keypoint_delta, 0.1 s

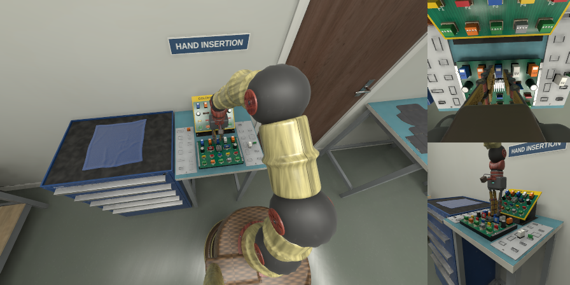R 25 755 525, 0 100 0, 99 0 14, 22. Camera 821, 0 84 55, 100 0 0

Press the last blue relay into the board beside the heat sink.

R502457499500499500500499500
